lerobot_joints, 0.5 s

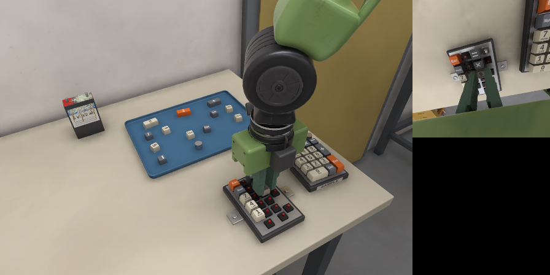R joints -7 29 125 0 26 54, 672 79 28, 0 0 -100, -73 -69 0, 15. Torso joints 551. Base. Camera 655 434 452, 24 -72 -65, -96 -28 -5
{"j1.pos": -7.4, "j2.pos": 28.8, "j3.pos": 125.1, "j4.pos": -0.2, "j5.pos": 26.1, "j6.pos": 54.4, "grip.pos": 14, "t1.pos": 550.6, "forward.pos": 0.0, "left.pos": 0.0, "turn_left.pos": 0.0}

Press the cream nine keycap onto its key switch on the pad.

{"j1.pos": -7.4, "j2.pos": 30.2, "j3.pos": 125.6, "j4.pos": -0.3, "j5.pos": 24.3, "j6.pos": 54.4, "grip.pos": 0, "t1.pos": 549.7, "forward.pos": 0.1, "left.pos": 0.0, "turn_left.pos": 0.0}
